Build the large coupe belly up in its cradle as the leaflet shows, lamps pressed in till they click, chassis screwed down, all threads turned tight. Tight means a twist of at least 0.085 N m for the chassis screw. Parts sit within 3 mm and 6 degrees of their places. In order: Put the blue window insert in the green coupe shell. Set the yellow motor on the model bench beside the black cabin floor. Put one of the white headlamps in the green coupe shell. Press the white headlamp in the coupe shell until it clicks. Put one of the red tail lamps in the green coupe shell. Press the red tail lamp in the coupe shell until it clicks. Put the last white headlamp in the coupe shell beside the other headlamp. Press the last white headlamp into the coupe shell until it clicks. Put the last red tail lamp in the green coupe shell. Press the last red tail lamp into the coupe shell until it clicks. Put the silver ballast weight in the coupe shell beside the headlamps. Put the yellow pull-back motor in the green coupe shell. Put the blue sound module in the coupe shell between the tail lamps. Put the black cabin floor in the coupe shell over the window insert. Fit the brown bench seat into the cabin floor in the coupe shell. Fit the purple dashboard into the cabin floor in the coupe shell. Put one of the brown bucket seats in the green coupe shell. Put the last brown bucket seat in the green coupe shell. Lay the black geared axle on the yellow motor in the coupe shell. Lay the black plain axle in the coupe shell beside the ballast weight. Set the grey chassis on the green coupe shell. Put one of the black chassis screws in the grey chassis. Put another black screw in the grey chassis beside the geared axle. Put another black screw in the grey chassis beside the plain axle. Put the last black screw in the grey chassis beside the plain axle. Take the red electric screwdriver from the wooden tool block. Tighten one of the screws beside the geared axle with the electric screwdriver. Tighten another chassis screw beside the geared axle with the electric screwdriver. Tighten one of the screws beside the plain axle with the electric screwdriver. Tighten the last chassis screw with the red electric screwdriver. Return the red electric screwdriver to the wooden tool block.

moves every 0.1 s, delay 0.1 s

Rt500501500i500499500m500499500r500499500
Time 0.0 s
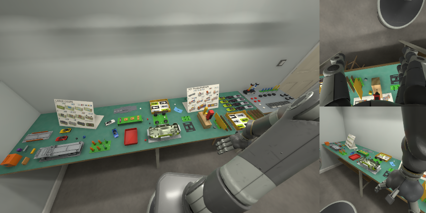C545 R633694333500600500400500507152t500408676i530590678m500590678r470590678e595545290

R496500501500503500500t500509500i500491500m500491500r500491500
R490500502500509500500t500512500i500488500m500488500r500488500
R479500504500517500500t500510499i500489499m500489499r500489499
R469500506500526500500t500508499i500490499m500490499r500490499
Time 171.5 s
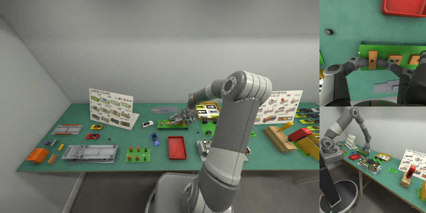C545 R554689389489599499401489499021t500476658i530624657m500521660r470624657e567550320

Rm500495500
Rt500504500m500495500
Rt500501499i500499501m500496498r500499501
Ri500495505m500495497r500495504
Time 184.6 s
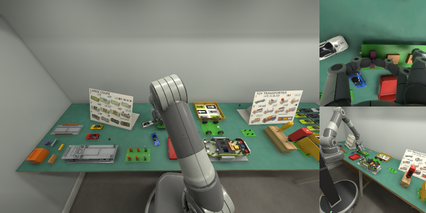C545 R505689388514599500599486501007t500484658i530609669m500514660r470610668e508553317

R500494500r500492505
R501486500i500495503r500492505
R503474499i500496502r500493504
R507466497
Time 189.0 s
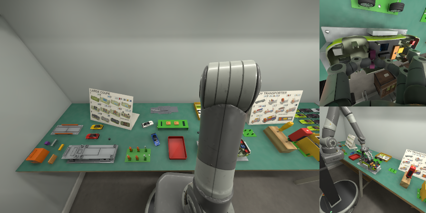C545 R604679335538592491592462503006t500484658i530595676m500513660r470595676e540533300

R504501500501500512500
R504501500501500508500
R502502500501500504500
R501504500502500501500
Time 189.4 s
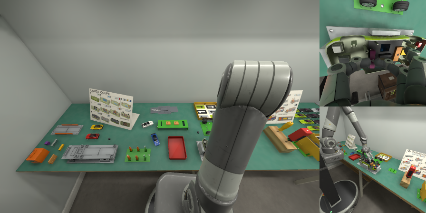C545 R605679335527596492596473502006t500483658i530595676m500513659r470595676e548532297

R502504500502500500500
hold
hold
R501501500500501502500
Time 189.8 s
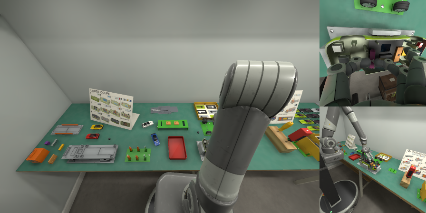C545 R605679335527596494596473502007t500483658i530595676m500513659r470595676e548532297

R500500500500501503500
R501500500500501506500
R501500500500501508500
R503500500501500509500m500489495
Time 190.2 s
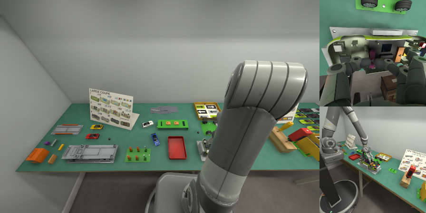C545 R605679334519598494598481500006t500483658i530595676m500513659r470595676e553532295

R503502500501500509500
R502502500501500506500
hold
hold
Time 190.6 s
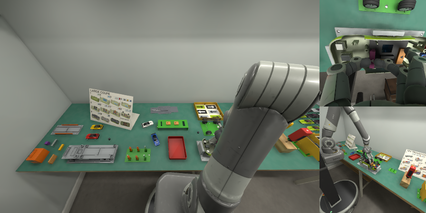C545 R605679335510599495600490500006t500483658i530595676m500513659r470595676e557532294

hold
hold
R501500500
R501498500
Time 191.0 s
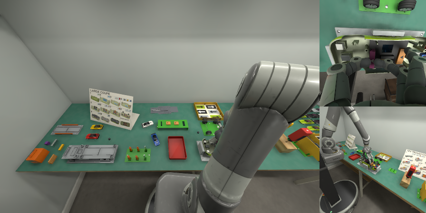C545 R605679335510599495600490500006t500483658i530595676m500513659r470595676e557532294

R500498500
hold
hold
hold
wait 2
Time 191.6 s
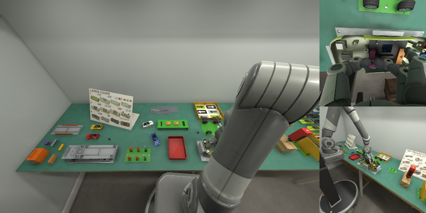C545 R605679334510599495600490500006t500483658i530595676m500513660r470595676e557532294

R499500499
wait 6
R500501500
R500502500
R500503500t500508495m500490496
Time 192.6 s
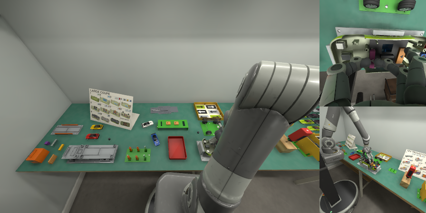C545 R605679334510599495600490500006t500483658i530595676m500513660r470595676e557532294

R500503500
R500503500
hold
hold
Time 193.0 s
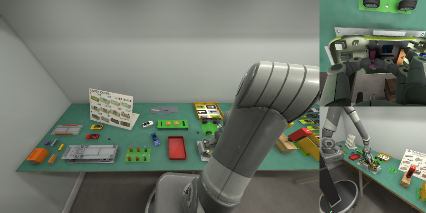C545 R605680334510599495599490500006t500483658i530595676m500513660r470595676e557532295

R500500500
hold
hold
R500501500500500499500
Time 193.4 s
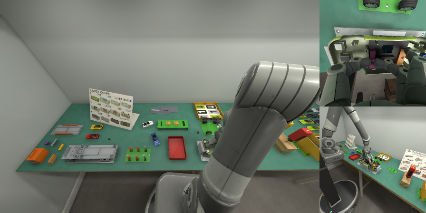C545 R605680334510599495599490500006t500483658i530595676m500513661r470595676e557532295

R500502500499500498500
R499502499499500498500
R499502500499500498500t500506496m500492495
R500501500t500502499m500497499
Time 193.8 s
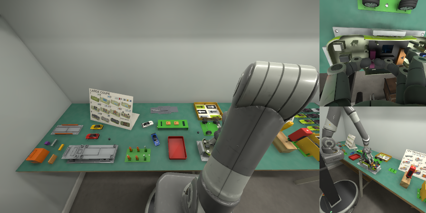C545 R605681334513599494599487500006t500484658i530595676m500513661r470595676e556533296

Rt500499500m500501500
Rt500497500m500502500
Rm500503500
Rt500498500i500511494m500503500r500511494
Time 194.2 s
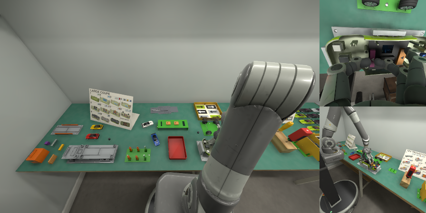C545 R605681334513599493599487500009t500482658i530595676m500514661r470595676e556533297

Ri500517491r500517491
Ri500517490m500501499r500517490
Ri500515490m500500499r500516489
Ri500513490r500513490
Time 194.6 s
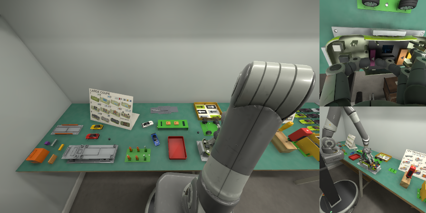C545 R605681334513599494599487500012t500481658i530611667m500517660r470612667e556533297

Ri500510492r500510492
Ri500506495
Ri500503497
R500499500i500502499
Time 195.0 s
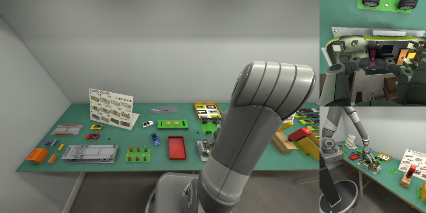C545 R605681334513599494599487500012t500481658i530623658m500516660r470623658e556533297

R499494500500499500500r500501499
R498489501500498500500t500496500m500504500
R493485504500492500500t500487501m500513500
R488483510501483500500t500488501m500512500
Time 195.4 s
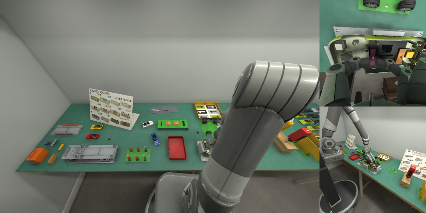C545 R604678335513599494599487504016t500479658i530625657m500519660r470624657e554531292

R480488517500472501500
R473494522500464501500
R469498525500460502500t500499499
R468500525500459502500
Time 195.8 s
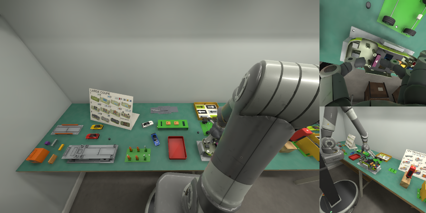C545 R594673343514599501587488548037t500469658i530625657m500529660r470624657e552529288

R469500525500458502500
R469500526500458502500
R469500526500458502500
R469500526500458502500
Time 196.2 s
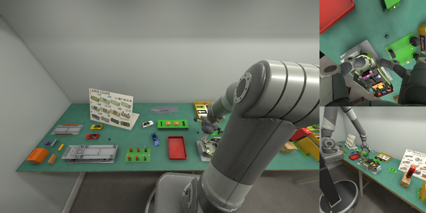C545 R580673355508599508540490591037t500469657i530625657m500529660r470624657e552529289

R469500526499459502500
R469500526499459502500
R469501527499458501500
R469500527499458501500
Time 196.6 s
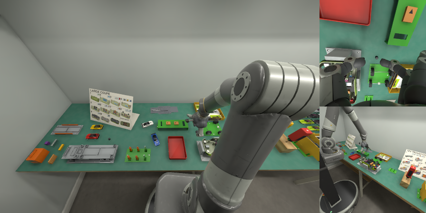C545 R566673366501600509476492597037t500469657i530625657m500529660r470624657e554532295

R469500526499458501500
R469500526499459501500
R469501527499459501500
R469502527499458500500
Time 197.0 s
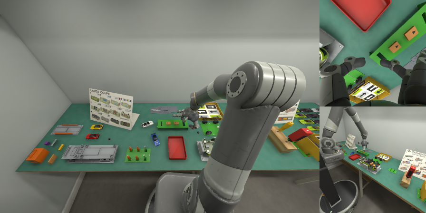C545 R552673378496600505422493562037t500469657i530625657m500529660r470625657e557537304

R471506525499460500500
R473509522500465500500
R480509516500474500500
R487507510500484500500
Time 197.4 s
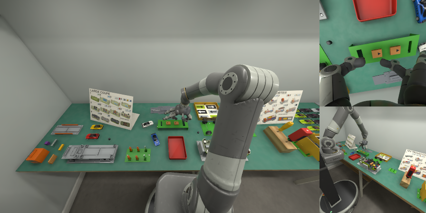C545 R539676388494600500401494510037t500469657i530625657m500529660r470625657e559544315

R494504505500493500500
hold
R500500500501500500500
hold
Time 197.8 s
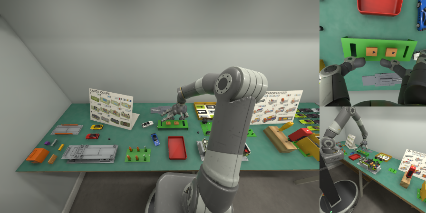C545 R537678390495600499400495499037t500469657i530625657m500529660r470624657e559545317

hold
hold
R501507500
R500514500
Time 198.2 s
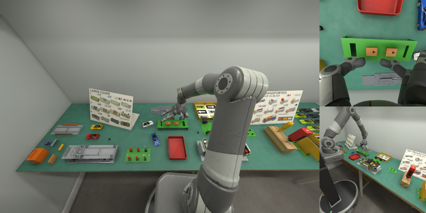C545 R537678390495600500400495499037t500469657i530625657m500529660r470625657e559546317

R500522500
R500524500
R500518499
R500509499
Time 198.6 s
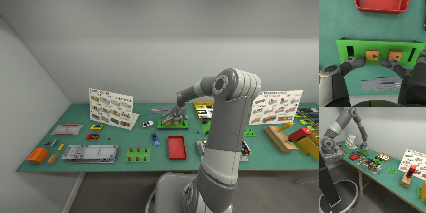C545 R537687390495600500400495499037t500469657i530625657m500529660r470625657e559550322

R500503499
R501501500
hold
Rt500505501m500496500
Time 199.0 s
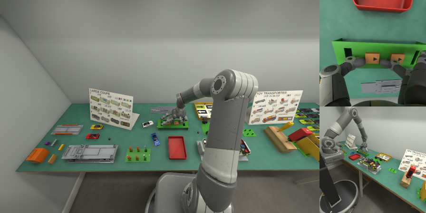C545 R537689390495600500400495499037t500469657i530625657m500529660r470625657e559550322

Rm500495500
Rt500505500m500495500
Rt500499500m500495500
Rt500501498m500496498r500499501
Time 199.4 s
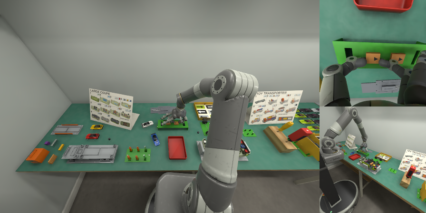C545 R537689390495600500400495499030t500472658i530625657m500525661r470624657e559550322

Ri500497503m500495497r500495505
Rt500504499i500495504m500495498r500493506
Rt500504499i500494505m500494498r500493506
Rt500505499i500494504r500495504
Rt500505498i500492506m500492497r500494504
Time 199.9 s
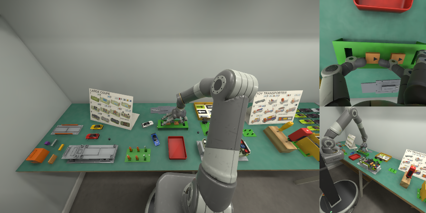C545 R537689390495600500400495499030t500472658i530619662m500525660r470618663e559550322

Rt500506498i500492506r500494504
R499499500i500492505m500490496r500493504
R499494500t500507497i500493505r500492505
R500487500i500493504m500488495r500492505
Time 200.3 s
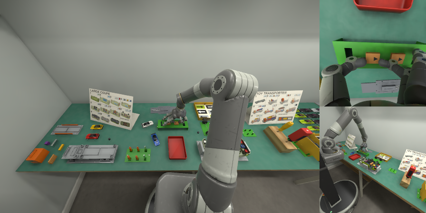C545 R537688390495600500400495499030t500472658i530609669m500525660r470610668e559550322

R500475500t500508497i500493504r500492505
R502466499m500487494r500492504
R507460496499500500500i500494503r500494503
R515460491498500501500i500494503r500495502
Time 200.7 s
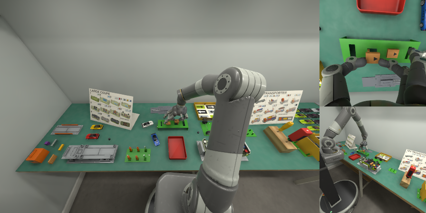C545 R538678390495600501400495499029t500472658i530602673m500525660r470601673e559545316

R527467484497500501500
R539476478497500501500t500508496i500496502r500497501
R547487473496500501500
R552496470495500501500
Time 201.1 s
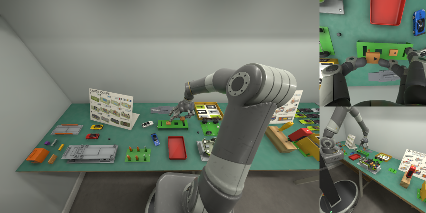C545 R551663382494600497400494499029t500472658i530596676m500525660r470596676e563537302

R554500469495500502500
R554501468496500502500
R554500468496500501500
R553500468495500500500
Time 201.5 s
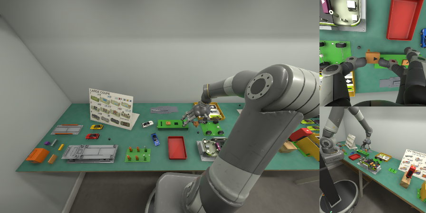C545 R575663368491599492400491499029t500472658i530595676m500525660r470595676e569535294

R553501469495500501500
R554501470496500501500
R554502469496500501500
R550505470496500501500
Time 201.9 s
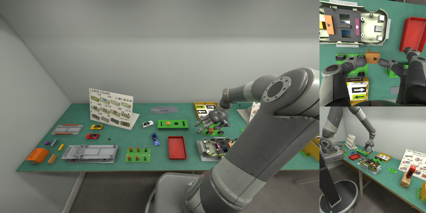C545 R599663354489598486401489499029t500472658i530595676m500525660r470595676e576536290

R541511476496500500500
R530517483
R516517491
R506513496499500500500
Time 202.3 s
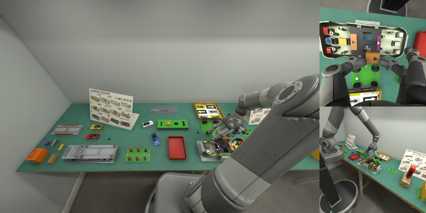C545 R614667344488598482401487500029t500472658i530595676m500525660r470595676e583539291

R501507499
hold
R500500500500500499500
hold
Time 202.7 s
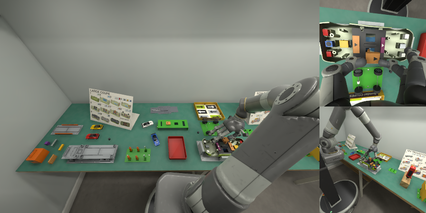C545 R616671343488597481401487500029t500472658i530595676m500525660r470595676e585540292

hold
hold
hold
R500505500501500499500
R501510500501500498500
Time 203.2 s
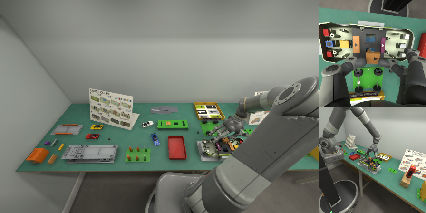C545 R616671344488597481401488500029t500472658i530595676m500525660r470595676e585540292

R501510499
R500507499
R500504500
R501503501
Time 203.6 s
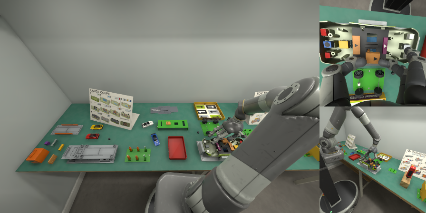C545 R616675343490598482401490500029t500472658i530595676m500525660r470595676e586541293

hold
R501501501501500500500
R501501500503501500500
R500501499504501500500
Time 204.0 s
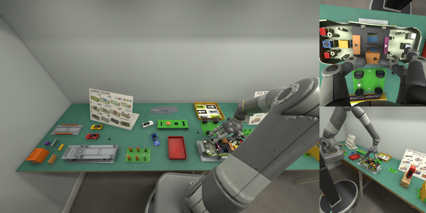C545 R617676344490598483401490500029t500472658i530595676m500525660r470595676e586541293

R500502498504500500500
R501502498504500500500
hold
hold
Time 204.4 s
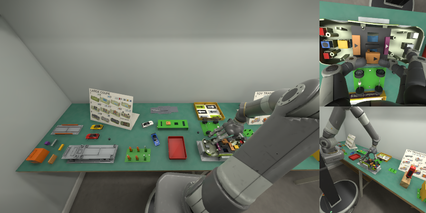C545 R617677343490599488401490500029t500472658i530595676m500525660r470595676e586540290

hold
R500502498504500500500
R500504497507500500500
R500506496508500500500
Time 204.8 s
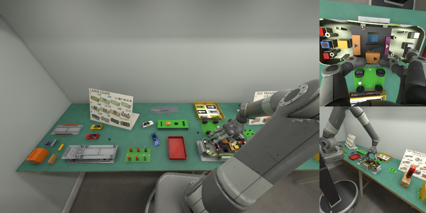C545 R617678343490599492401490500029t500472658i530595676m500525660r470595676e586539288

R500507497508501500500
R500507497505501500500
R499506498502500499500
R499505500
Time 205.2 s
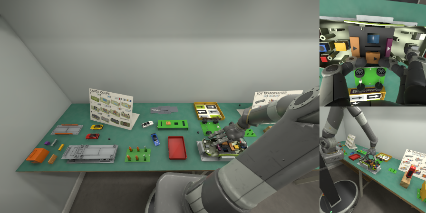C545 R617681342490599501401490500029t500472658i530595676m500525660r470595676e587539286

R500504501t500506497m500490496
R500502500t500502499m500497499
Rt500499500m500501500
Rt500497500m500502500
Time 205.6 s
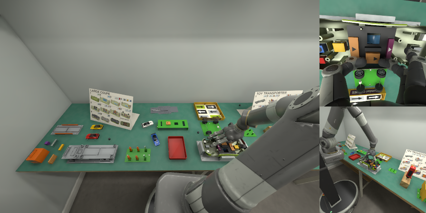C545 R617682342491600501400491499029t500472658i530595676m500525661r470595676e587539286

Rt500496500m500503500
Rt500498500i500511494m500503500r500511495
Ri500517491r500519489
Ri500517490r500516491
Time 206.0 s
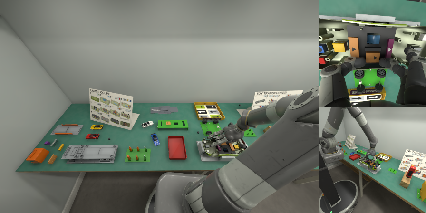C545 R617682342491600501400491499035t500469658i530601674m500528661r470601673e587539286

Ri500514490r500514491
hold
hold
R499494500r500501499
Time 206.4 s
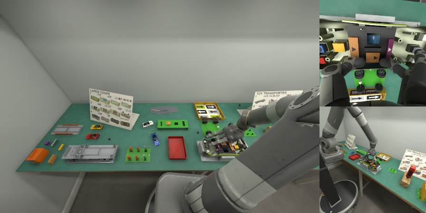C545 R617682342491600501400491499036t500469658i530617663m500528661r470618663e587539286

R497488501t500499500m500501500
R487483506500500499500i500503498r500503497
R475482512i500504497r500504496
R461487519i500504497r500505496
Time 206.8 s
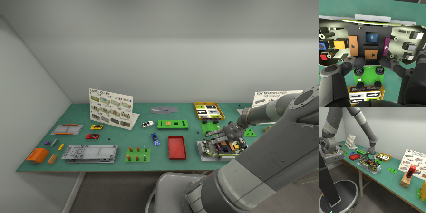C545 R613676344491600502400491499037t500469658i530621660m500529661r470620661e581536284

R450494524i500503497
R444498526
R443499527500500499500
R443500526i500501499
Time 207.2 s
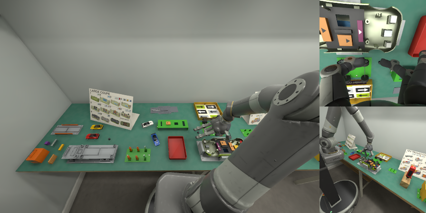C545 R591674354492600501400492500037t500469658i530624658m500529661r470624657e572534289

R442500527
R443500527500500500500r500500499
R443500527
R443500527500499500500r500501499
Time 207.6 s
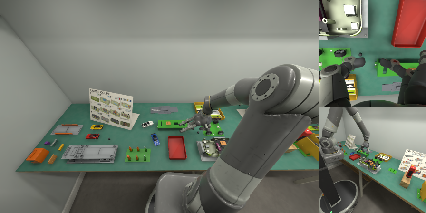C545 R565674366493600501400493500037t500469658i530624657m500529661r470623658e565535297

R443500527500499500500
R443500527500500500500
R443501526
R446504525500500500500
